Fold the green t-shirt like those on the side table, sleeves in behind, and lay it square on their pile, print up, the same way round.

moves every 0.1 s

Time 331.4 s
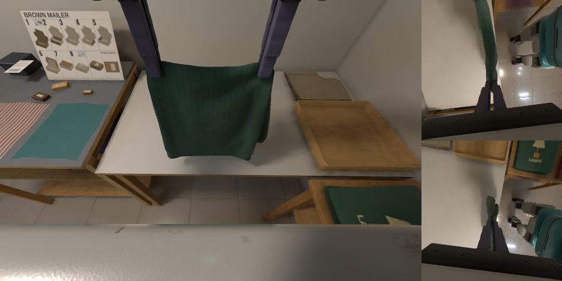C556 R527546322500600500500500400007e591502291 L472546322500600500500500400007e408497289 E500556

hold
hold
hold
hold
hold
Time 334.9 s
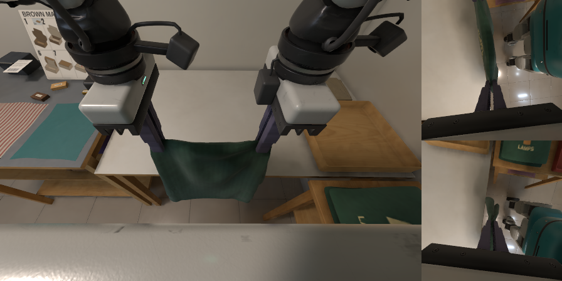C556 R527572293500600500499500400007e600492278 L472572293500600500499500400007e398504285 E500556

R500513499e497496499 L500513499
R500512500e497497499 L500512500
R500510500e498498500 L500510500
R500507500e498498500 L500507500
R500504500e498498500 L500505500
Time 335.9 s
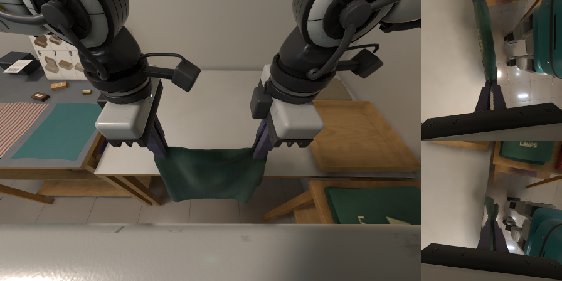C556 R527578293500600500499500400007e598490278 L472578293500600500499500400007e398506286 E500556

hold
hold
R500499501 L500500501
hold
R500500501
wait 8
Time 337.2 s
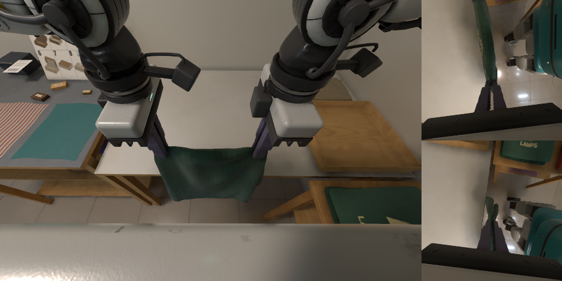C556 R527578293500600500499500400007e598490279 L472578293500600500499500400007e398506286 E500556

R500500503 L500500503
R500500506 L500500506
R500501508501500500500 L500501508501500500500
R500501509 L500501509
R500501510501499500500 L500501510501500500500e501498500
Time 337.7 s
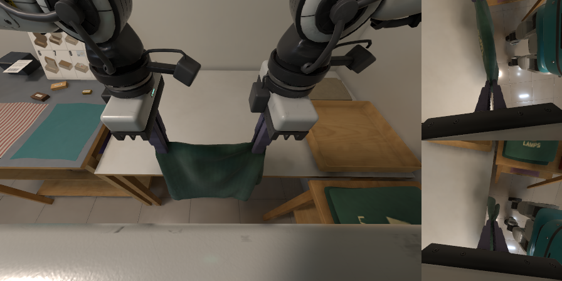C556 R527578297500600501499501400007e598491279 L472579297500600501499501400007e398507287 E500556

R500502511501499500500 L500502511
R500503512502500500500 L500502513501500500500
R501503513 L500503514502500500500
R500503514501500500500 L500503514
R500504515502500500500 L500504514501500499500
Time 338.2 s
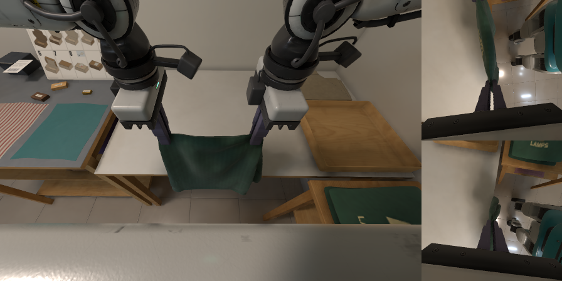C556 R527580304500600503500503400007e597492281 L472580304500600503499503400007e399508288 E500556

R500505515 L500505515502500499500
R500505516502500500500 L500505516
R500506516502500500500 L500506516502500500500
R500507517502500500500 L500507517502500500500
R500509517503500500500 L500509517502500500500
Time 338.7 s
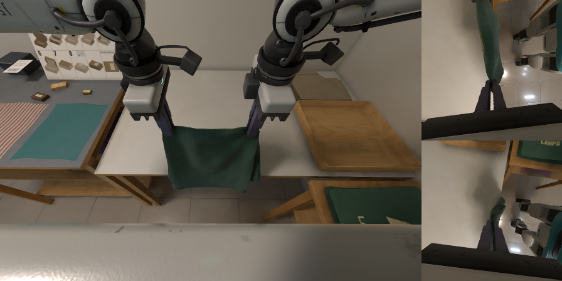C556 R527584313500600507499507400007e595495284 L472584313501600506499506400007e400511289 E500556

R500510517 L500510517503499500500
R500512517502500500500 L500512517503500500500
R500513518503500500500 L500513517503500500500
R500514518503500500500 L500514518
R500514517503500500500 L501514518502500500500e505504504
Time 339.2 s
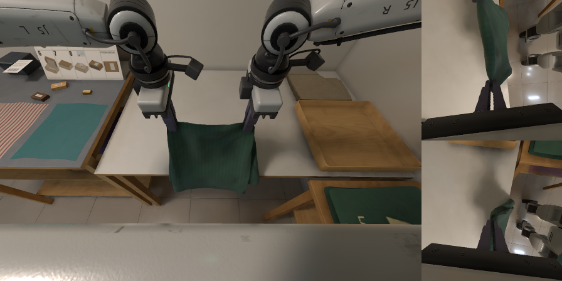C556 R527591323500599511499511401007e593499288 L473591323500599510499510401007e401514292 E500556

R500514518 L500514518503500500500
R500514518502500500500 L500514518503500500500
R500515518503500500500e494506506 L500516517502500500500
R500516517e494506506 L500516517503500500500
R500516517502500500500 L500516517
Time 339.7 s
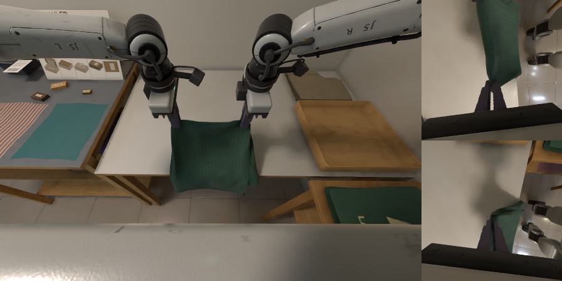C556 R527599332500599514499514401007e590503291 L473599332500599515499515401007e404518294 E500556

R500516517503500501500 L501516517502500500500
R500517517503500500500 L500517517503500500500
R500517516502500500500 L500517516
R500517516502500500500 L500517516502500499500
R500517517503499500500 L500517517503500499500
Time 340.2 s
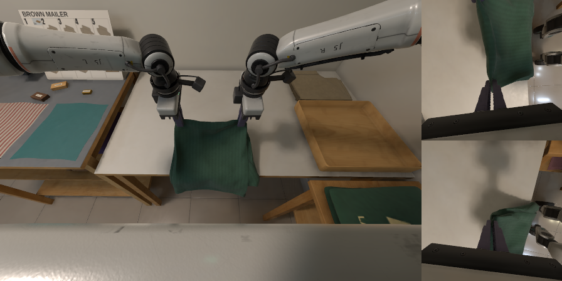C556 R527609341500598518500518402007e586509295 L473609342501598518499518402007e407523297 E500556

R500516517 L500517517
R500516517502500500500 L500516517502500500500
R500516516 L500516516502500500500
R500516516502500500500 L501515516502500500500
R500515516 L500515516
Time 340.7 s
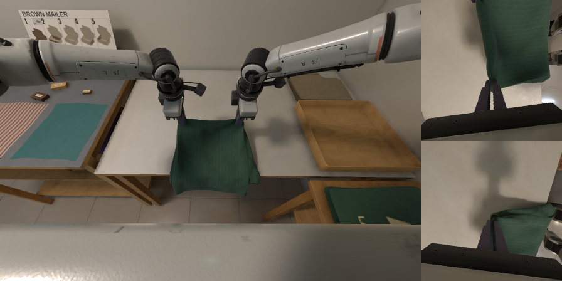C556 R527618350500598521500521402007e583516299 L473618351500598521499521402007e411529299 E500556

R500515515502500500500 L500515515502500500500
R500515515 L500515514
R500514515502500501500 L500514515502499500500
R500514514 L500514515
R500514514501500500500 L500514514
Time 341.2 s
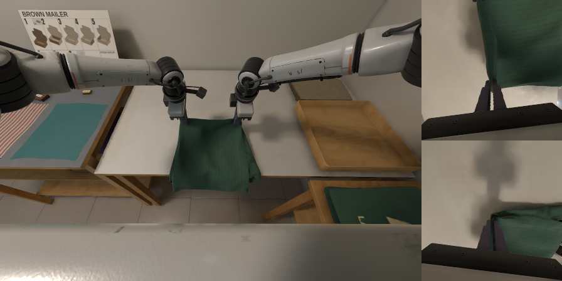C556 R527625358500597523500523403007e579524301 L473625358500597523500523403007e416535301 E500556

R500513514 L501513513501500500500
R500512513502500500500 L500512513502500500500
R500511512 L500512512
R500511511 L500511511
R500510510 L500510510
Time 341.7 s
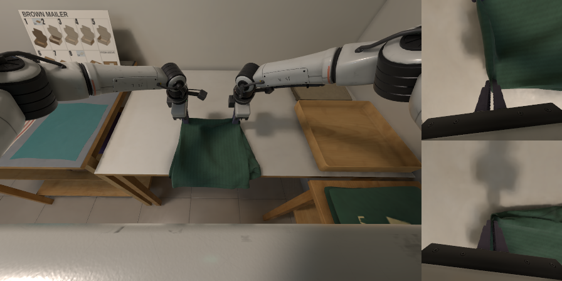C556 R527633365500597524500524403007e575531302 L473633365500597524500524403007e421540302 E500556

R500510510 L500510510
R500509509 L500509510
R500508509501500500500 L501508508501500500500
R500507508 L500507508
R500506507 L500506507501500500500
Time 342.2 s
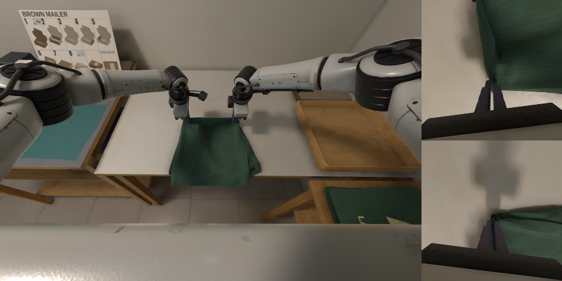C556 R528637370500597525500525403007e571536303 L473638370500597524500524403007e425544302 E500556

R500506506 L500506506
R499505505 L500505505
hold
R500501501
hold
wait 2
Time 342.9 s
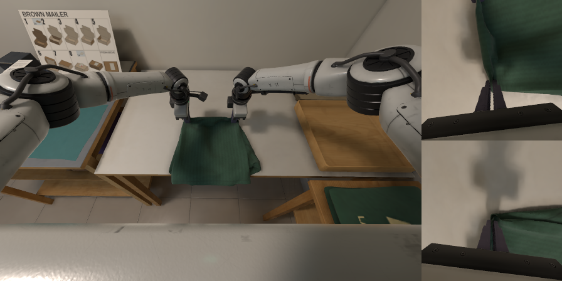C556 R527639371500597525500525403007e569539303 L473639372500597525500525403007e427546302 E500556

hold
R500500501500500500505 L500500502500500500505
R501500502499500500511 L500500503499500500511
hold
R500499502499500500521 L500500502499500500520
L500499502
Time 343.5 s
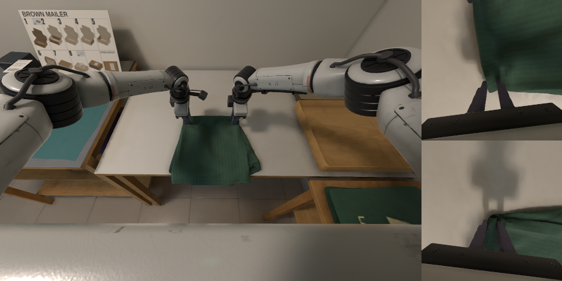C556 R528639372500597523500523403028e569539303 L473639373500597523500523403027e429546302 E500556

R500499502499500500509 L500499502499500500510
R500499502 L500498502
R500498502499500500500 L500498502499500500500
R500496503 L500496503499501500500
R500493503499500500500 L500494503499501500500
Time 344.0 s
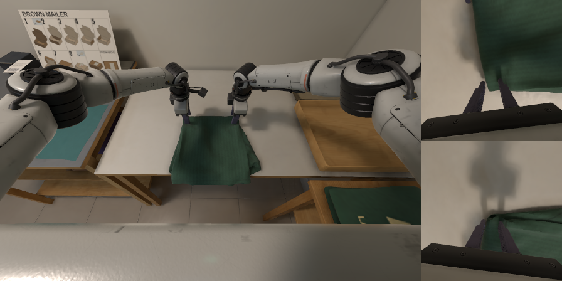C556 R528638373500598522500522402037e567540303 L473638374500598521499521402037e430547303 E500556

R501490502499501500500 L500490503499500500500
R500488502 L500488502
R500487501 L500486501
R500485500501500499500 L499485500501500500500
R501483499502500500500 L499483499502500500500
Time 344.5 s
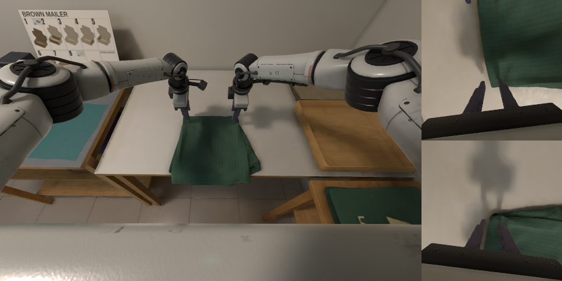C556 R528631374500598522499522402037e568536303 L473631375500598521499521402037e429543303 E500556

R500482498502500500500 L500482498502500500500
R500481496502500500500 L500480497502500500500
R500481496e506480498 L500481496502500500500
R500487498501500500500e503487499 L499488497
L500496499
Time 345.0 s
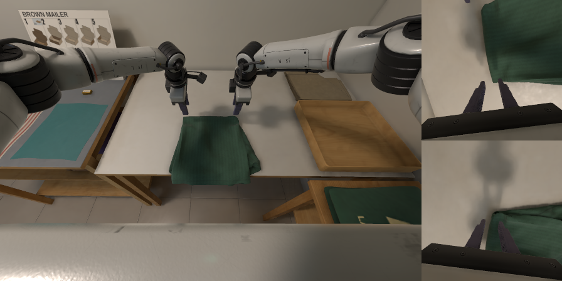C556 R528622373500597525499525403037e572527303 L473622373500597525499525403037e424537303 E500556

hold
hold
hold
hold
R500496498502500500504 L500497498502500500504
R500492495504500500510 L500493495503500500510
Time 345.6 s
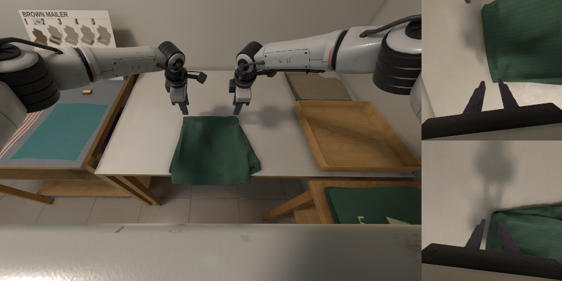C556 R528621372500597526499526403037e573527302 L473621373500597526499526403037e423536302 E500556

R500489492505500500500 L500489493505500500500e487487498
R499488491505499500508 L501487492506500500516e486485496
R500486491506500500500 L500486490506500500500e486486496
R500485489506500500508e513486494 L501484490506500499508
R500483488507500500500e518491493 L501483489507500499500
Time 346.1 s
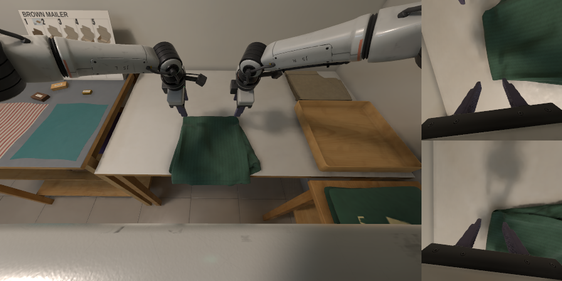C556 R528614367500593537499537407062e579518300 L473614368501593536499536407061e415529300 E500556

R500482488508500500508e519494493 L500482488508500500508
R499481487508500500500e519497493 L500481487508500500500
R498481486508499500509e522509494 L500480487509500500509
R498480485508499500500e530535494 L501479486509500500500
R500479486509500500509e530549493 L501479486509500500509
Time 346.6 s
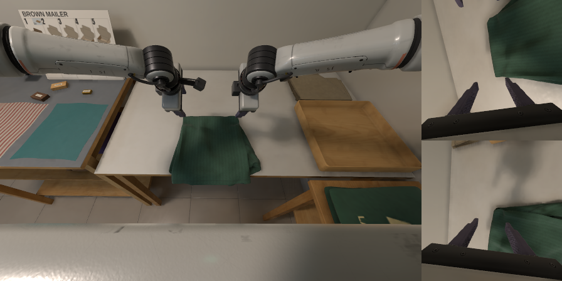C556 R527603360499586551500551414079e592522296 L473603361501586552499552414078e408522297 E500556

R502479487510501500500e522546493 L501478486509499501500
R501478487510501499509e514539493 L500478485509499500509e498494497
R500478486510500499500e509533493 L500478485509500500500e494490495
R500479486509500500508e506528493 L500479486509500500508e493488494
R500480486509500500500e502523495 L501479486509500500500
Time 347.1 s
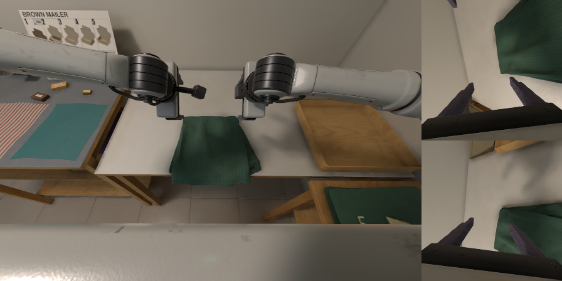C556 R527591352500575566499566425105e601543292 L474591353501575566500566425104e403517293 E500556

R500480486509500499508e501520496 L500479486509500500508
R500481486509500500500e500517496 L500480487509500500500
R500482487508500500506e499514497 L500481488508500500507
R500482489507500500500e496510499 L501482488507500501500
R499483489507500499506e497509500 L501483489507500501505
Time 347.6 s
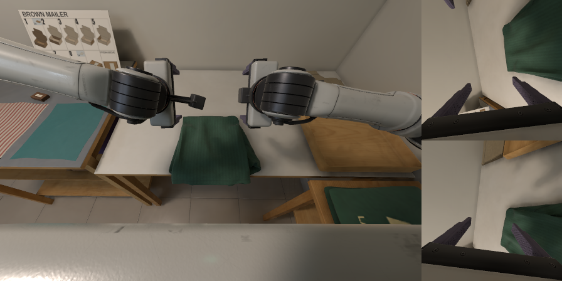C556 R527581346500564577499577436119e601551290 L474581346501564577500577436119e402513292 E500556

R499485490507500499500e497508500 L500485490507500500500
R499487491506500500503e497506500 L500487491506499500504
R499489492505500500500e497503501 L500489492504499500500
R500491494504500500500e497502501 L501490494504500500500
R500495497 L500495497
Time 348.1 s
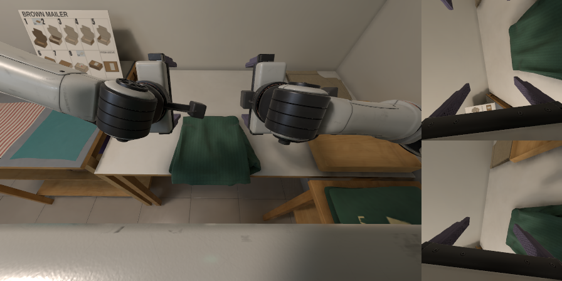C556 R527572340500554584500584446128e599554290 L474572341501555584500584445128e403510291 E500556

hold
R500500500 L500500500
hold
hold
B493500500
B481500500
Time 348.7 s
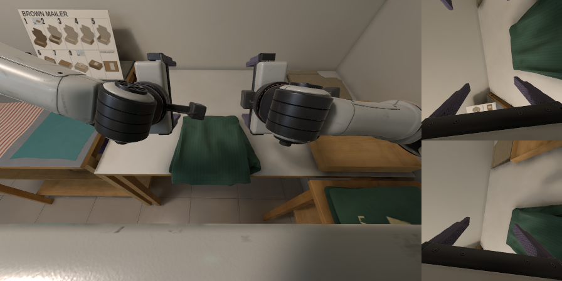C556 R527572340500554584500584446128e599554289 L474572340501554584500584446128e403510291 E500556

B467500500
B455500500
B446500500
B441500500
B440500500
